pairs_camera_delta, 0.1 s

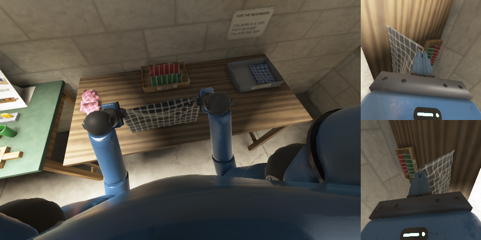R 94 -102 672, -13 -22 97, 15 96 24, 3. L -270 -39 638, -13 -22 97, -15 -96 -23, 3. Base. Camera 836, 0 -48 -88

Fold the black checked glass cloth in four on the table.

R: position x=+1 y=+0 z=+0 rotation rx=+0.1 ry=-0.1 rz=+0.0 grip=+1 | L: position x=+1 y=+0 z=-1 rotation rx=+0.1 ry=-0.1 rz=+0.0 grip=+1 | base forward=-3 left=-12 turn_left=+0.0
